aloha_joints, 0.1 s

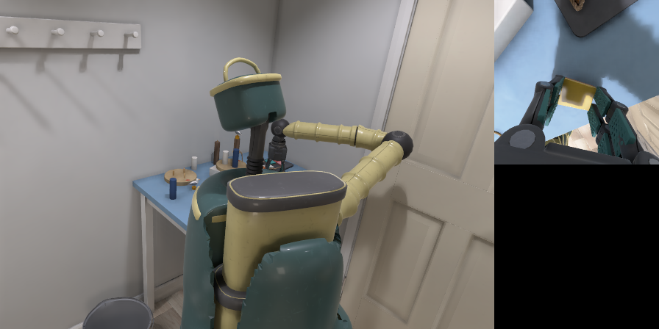R joints 137 66 48 118 106 84 67, 615 -374 55, 1 0 -100, -38 -92 0, 50. Torso joints 400. Base. Camera -700 356 736, 84 -37 -39, -37 -92 9
[2.398, 1.151, 0.837, 2.067, 1.852, 1.462, 1.176, 0.44, 0.400, 0.000, 0.000, 0.000]

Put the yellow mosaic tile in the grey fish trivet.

[2.356, 1.114, 0.848, 1.933, 1.865, 1.460, 0.893, 0.34, 0.400, 0.000, 0.000, 0.000]
